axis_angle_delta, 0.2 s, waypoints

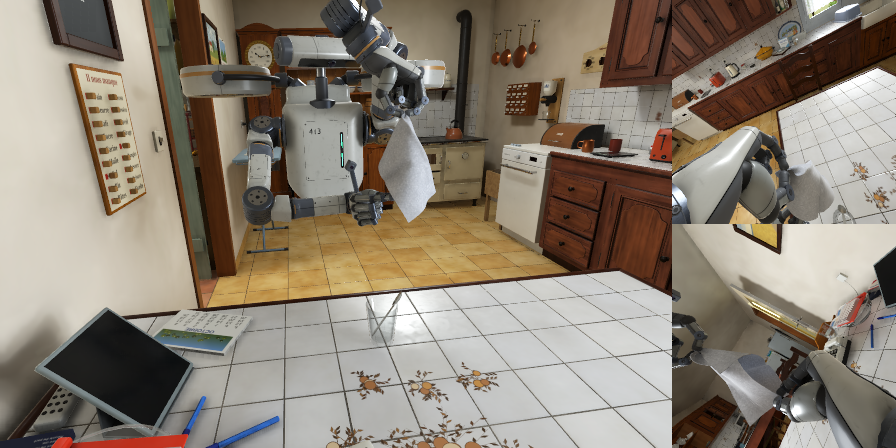R 464 98 1065, 74 63 24, 64 -76 2, 0, tips 15 40 125, 16 54 126, 6 44 74, -10 40 66, -21 39 60. L 502 115 1227, 18 4 -98, 17 -98 0, 0, tips 17 -37 106, 21 -51 108, 7 -45 63, -10 -43 56, -22 -41 51. Camera 1191 -105 1260, -94 11 -32, 13 99 -4

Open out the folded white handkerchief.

right position: 0.0 -1.1 0.2; rotation: -0.68 0.19 0.70 5.0; thumb: 0.1 1.2 -0.4; index: 0.2 -1.1 -0.4; middle: 0.0 0.0 -0.3; ring: 0.0 0.0 -0.3; little: 0.0 0.0 -0.3
left position: 0.5 1.1 -0.4; rotation: -0.32 -0.65 -0.69 4.4; thumb: 0.1 -0.7 -0.3; index: 0.0 0.7 -0.4; middle: 0.0 0.0 0.0; ring: -0.1 0.0 0.0; little: 0.1 0.1 0.1
